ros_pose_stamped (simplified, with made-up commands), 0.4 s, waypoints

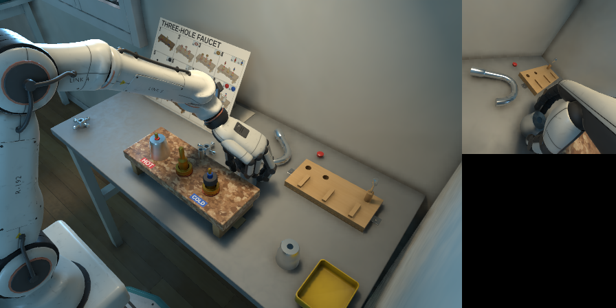R 622 -110 52, 0 0 -100, 36 -93 0, 63, tips 21 24 176, 34 108 178, 9 108 178, -14 57 94, -30 56 85. Base. Camera 86 -519 777, 54 47 -70, 66 -76 -1
pose: {position: {x: 0.6223, y: -0.1102, z: 0.0518}, orientation: {x: -0.983, y: -0.184, z: -0.002, w: 0.000}}
gripper: {position: 0.0626}
thumb: {thumb_x: 0.0212, thumb_y: 0.0244, thumb_z: 0.1765}
index: {index_x: 0.0338, index_y: 0.1083, index_z: 0.1778}
middle: {middle_x: 0.0092, middle_y: 0.1083, middle_z: 0.1779}
ring: {ring_x: -0.0137, ring_y: 0.0568, ring_z: 0.0939}
little: {little_x: -0.0303, little_y: 0.0557, little_z: 0.0845}
base: {forward: 0.0000, left: 0.0000, turn_left: 0.000}

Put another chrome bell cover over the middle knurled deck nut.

pose: {position: {x: 0.6223, y: -0.1102, z: 0.0498}, orientation: {x: -0.983, y: -0.184, z: -0.002, w: 0.000}}
gripper: {position: 0.0557}
thumb: {thumb_x: 0.0212, thumb_y: 0.0294, thumb_z: 0.1764}
index: {index_x: 0.0338, index_y: 0.1033, index_z: 0.1778}
middle: {middle_x: 0.0092, middle_y: 0.1033, middle_z: 0.1779}
ring: {ring_x: -0.0137, ring_y: 0.0561, ring_z: 0.0925}
little: {little_x: -0.0297, little_y: 0.0559, little_z: 0.0837}
base: {forward: 0.0001, left: 0.0002, turn_left: 0.000}
